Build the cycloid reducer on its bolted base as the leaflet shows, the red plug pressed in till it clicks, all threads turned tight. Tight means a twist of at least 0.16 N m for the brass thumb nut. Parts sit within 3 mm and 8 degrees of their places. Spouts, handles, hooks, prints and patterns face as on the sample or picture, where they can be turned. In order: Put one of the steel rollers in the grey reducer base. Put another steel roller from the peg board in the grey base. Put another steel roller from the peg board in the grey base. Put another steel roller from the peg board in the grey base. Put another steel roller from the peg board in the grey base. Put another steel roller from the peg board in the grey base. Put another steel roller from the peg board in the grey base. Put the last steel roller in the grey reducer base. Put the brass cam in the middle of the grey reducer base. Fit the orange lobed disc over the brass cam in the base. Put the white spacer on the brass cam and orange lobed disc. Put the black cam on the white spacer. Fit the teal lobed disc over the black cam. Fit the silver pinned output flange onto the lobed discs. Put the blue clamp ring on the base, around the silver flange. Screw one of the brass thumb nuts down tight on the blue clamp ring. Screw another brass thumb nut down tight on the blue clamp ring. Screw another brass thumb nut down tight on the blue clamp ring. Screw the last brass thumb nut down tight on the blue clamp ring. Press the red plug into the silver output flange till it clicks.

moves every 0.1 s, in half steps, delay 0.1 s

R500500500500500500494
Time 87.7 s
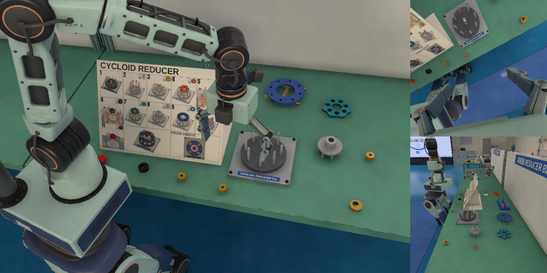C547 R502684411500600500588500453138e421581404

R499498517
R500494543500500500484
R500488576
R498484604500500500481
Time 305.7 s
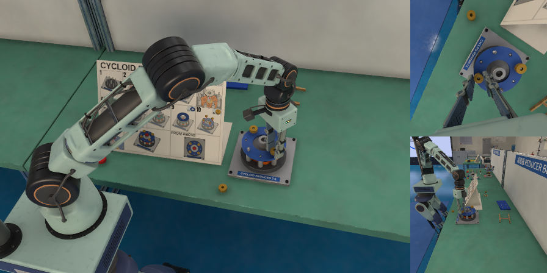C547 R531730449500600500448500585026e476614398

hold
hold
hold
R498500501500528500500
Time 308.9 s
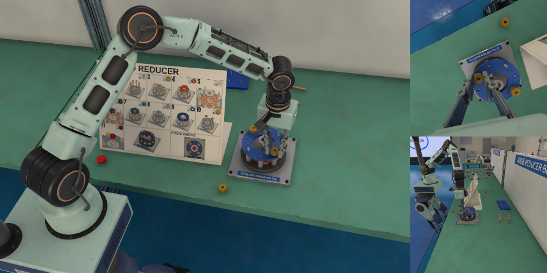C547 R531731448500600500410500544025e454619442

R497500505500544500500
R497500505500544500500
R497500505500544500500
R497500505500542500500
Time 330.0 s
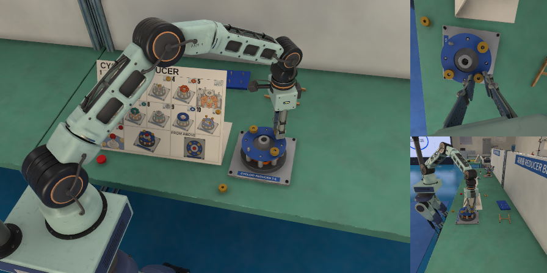C547 R537730467499600499487500599025e465623434

R500500503500588500500
R500500503500610500500e483510527
R500500503500618500500
R498500504499622498500
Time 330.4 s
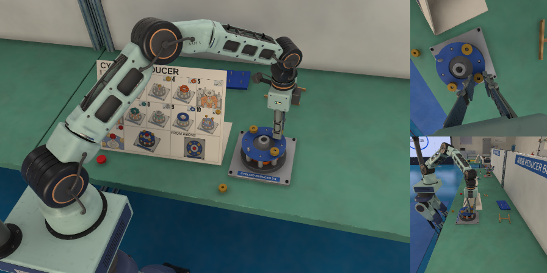C547 R537730467499600500545500589025e463624438

R498500504498622501500
R498500504498624501500e485518525
R498500504500620500500
R498500504500620500500
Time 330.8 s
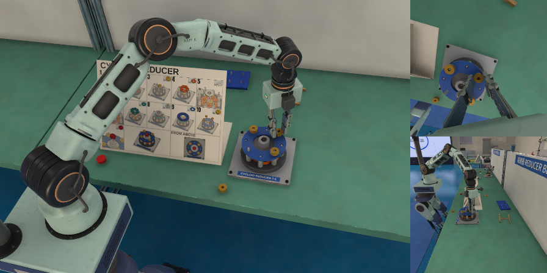C547 R537730467499600500598501519025e460627443

R498500504498622501500e486520524
R498500504498620501500
R498500504498620501500
R498500504500622500500e486520521
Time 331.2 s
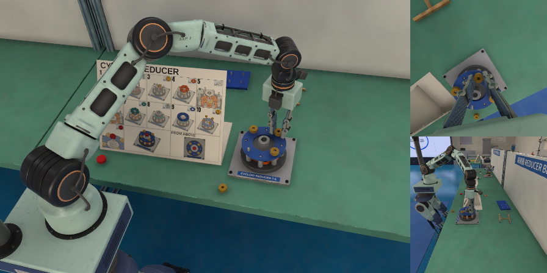C547 R537730467499600500577501436025e457631448

R498500504499620498500
R498500504497622500500
R498500504498622501500
R498500504500622500500e490524519
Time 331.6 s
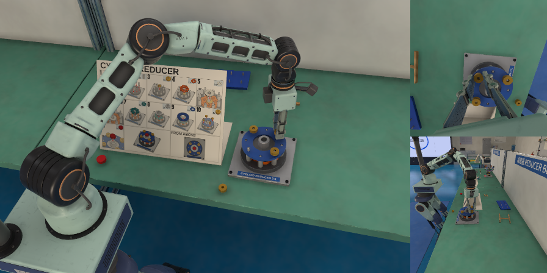C547 R537730467499600500498500400025e455635452

R498500504500620500500
R498500504498622501500
R498500504498622501500
R498500504497622500500e491522515
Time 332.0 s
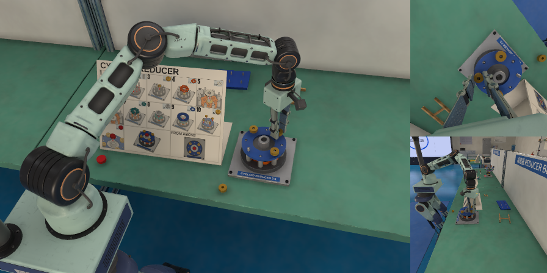C547 R537730467499600500420499439025e453639454

R498500504500620500500
R498500504500620500500e494522512
R498500504500622500500
R498500504498624501500
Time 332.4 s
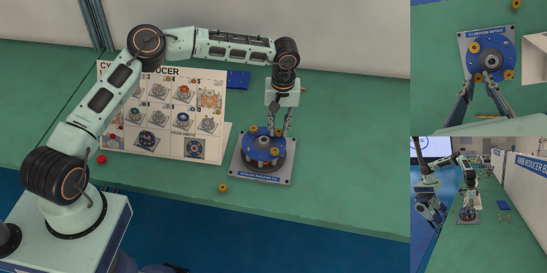C547 R537730467499600500403499524025e452643457

R498502504498620501500e498520507
R498502504500616500500
R498502504500592500500
R498500504500568500511
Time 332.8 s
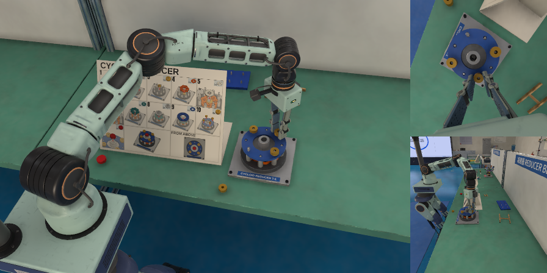C547 R537730467499600500457500590025e452647459

R498500504500536500500
hold
R499502498498502501500
hold
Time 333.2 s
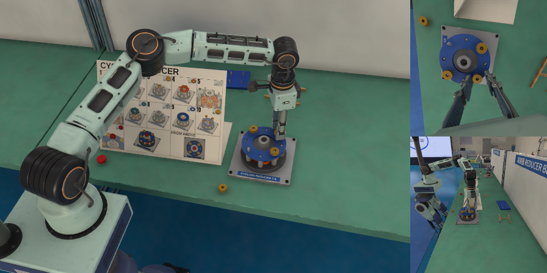C547 R536730468499600500487499599036e451647459

hold
hold
R500498500502474499500e497502503
R500500500502442499500
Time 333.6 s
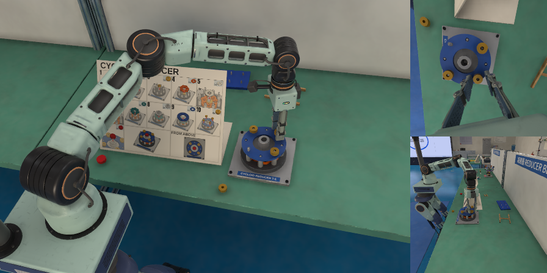C547 R536730467499600500487500599036e451647459

R500500500500412500500
R502500499500392500500e505486493
R502498499502384499500
R500500500503380500500e502484493
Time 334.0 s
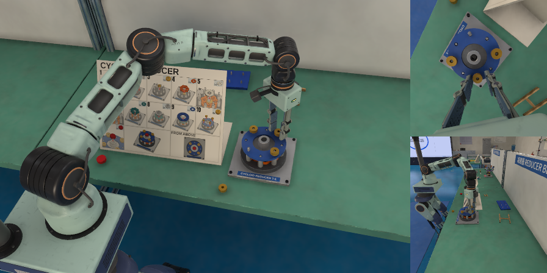C547 R537730467499600500433500574036e452646458

R500500500500380500500
R501500502500378500500
R500498503500380500500e505482491
R500500500503380500500
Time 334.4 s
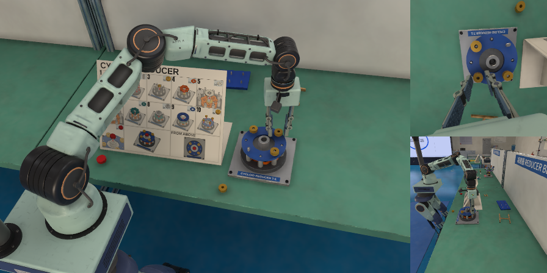C547 R537730468499600500400499494036e452642456

R500500500503382500500e506482488
R500498497500380500500
R498498501500378500500
R500500500501380502500e507484487
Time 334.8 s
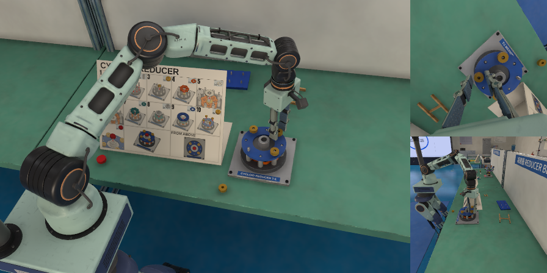C547 R536730467499600500443499418036e454638454

R502500499501380502500
R500502500502378499500
R500500500502380499500
R499498498500382500500e509484485
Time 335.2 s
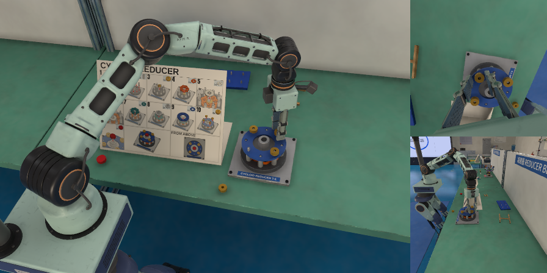C547 R537731468499600500529500404036e456633450

R500498500501380502500
R500500500501380502500
R500500500502382499500e510484484
R500500500502380499500
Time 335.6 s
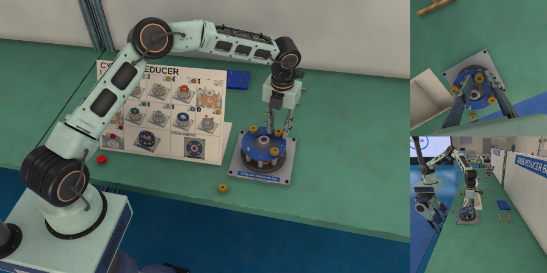C547 R536730467499600500593501462036e458630446

R500500500500378500500
R502498499500378500500
R500500500503380500500e514486479
R500500500503382500500
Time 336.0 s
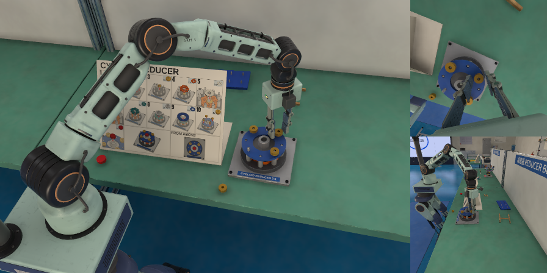C547 R536730467499600500587501549036e461626442

R500500497500380500500
R502500499500384500500
R501500502500406500500
R500500500502438499480
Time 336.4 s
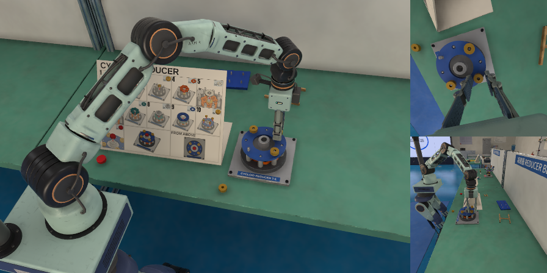C547 R536730467499600500517500599036e464624436

R498500501502466499500
hold
hold
hold
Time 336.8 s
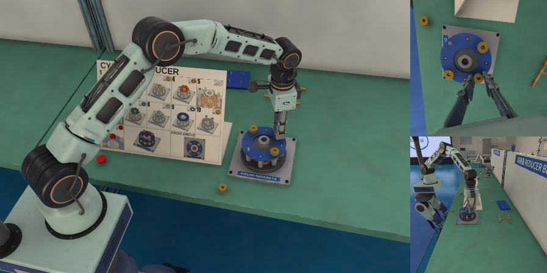C547 R536730467500600500487500599025e465622434

hold
hold
hold
R500500503501528502500e494508512
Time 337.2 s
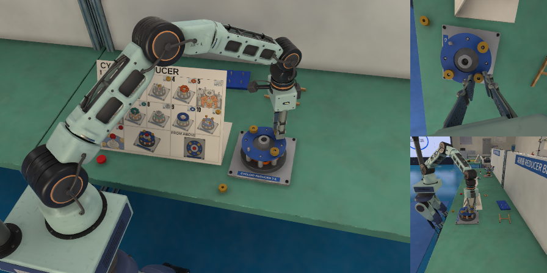C547 R536730467500600500487500599024e465622434

R500500503501558502500
R500500503500588500500
R500500503499610498500
R500500503498618501500
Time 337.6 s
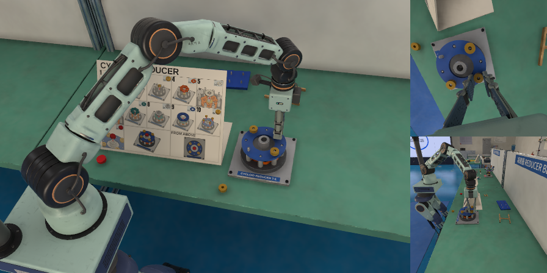C547 R537730467499600500536500593024e463624437

R498500504498620501500
R498500504498622501500e483518530
R498500504498624501500
R498500504498622501500
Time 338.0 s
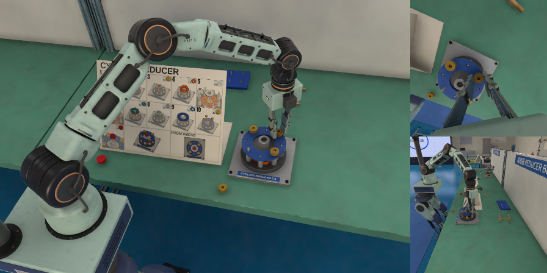C547 R537730467499600500595501531024e460626442

R498500504498622501500
R498500504498620501500e485522525
R498500504500620500500
R498500504500624500500
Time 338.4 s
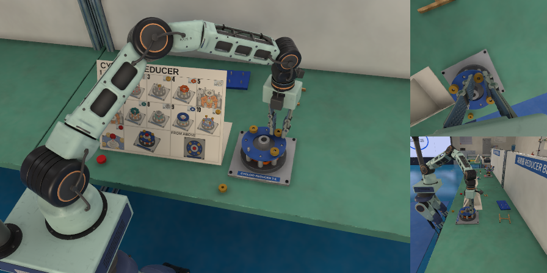C547 R537730467499600500584501446024e458630447

R498500504498624501500
R498500504498620501500e491524520
R498500504499622498500
R498500504499622498500
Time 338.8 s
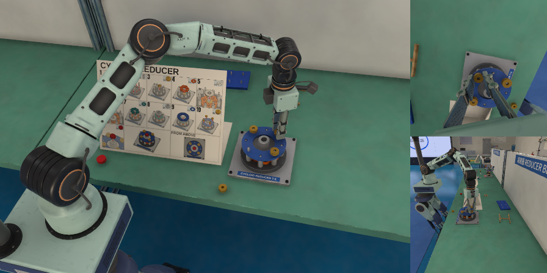C547 R537730467499600500509500400024e456634451

R498502504498620501500e490524516
R498502504498622501500
R498502504498622501500
R498502504498622501500e494522512
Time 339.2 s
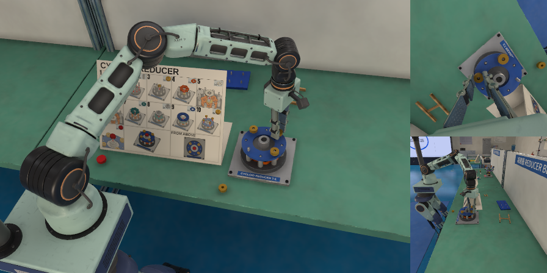C547 R537730467499600500428500431024e454638454

R498502504498622501500
R498502504498620501500
R498502504500620500500e494522512
R498502504500622500500
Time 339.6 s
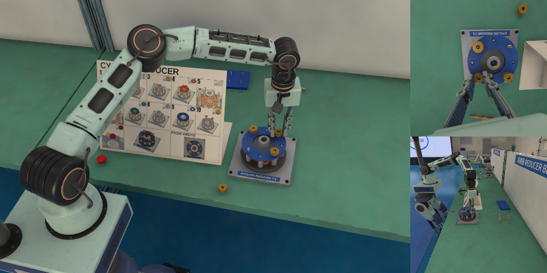C547 R537730467499600500401499513024e453642456

R498502504498618501500
R498502504498592501500
R498502504500562500500e495514507
R498502504500548500500
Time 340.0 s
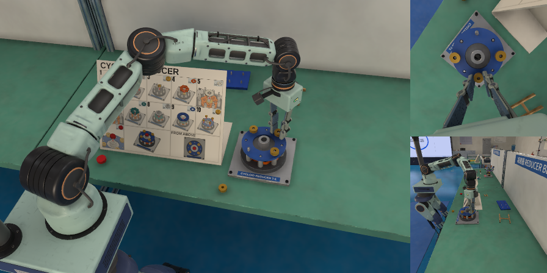C547 R537730467499600500436499577024e452645458

R498502504500544500500
R498502504500544500500
R498502504500546500500
R498502504500546500500
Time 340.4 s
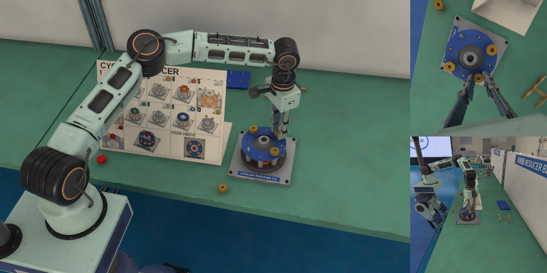C547 R537731467499600500464500593024e451647459

R498502504500542500500
R498502504500526500500
R498502504500512500500
hold
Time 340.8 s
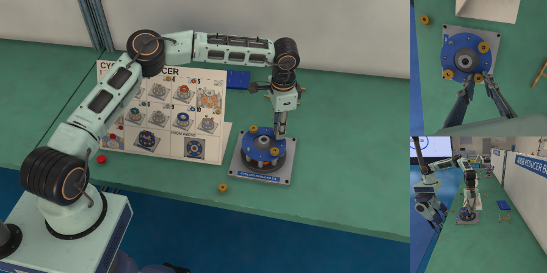C547 R537731467499600500486500599024e451648459

hold
R500500500500500500500
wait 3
R500500500500500500510
hold
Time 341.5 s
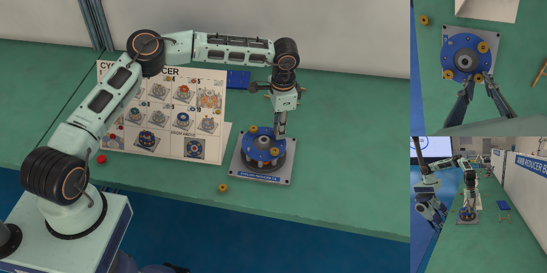C547 R537731467499600500487500599024e451647459

R500500500
hold
R500498500
R498482501
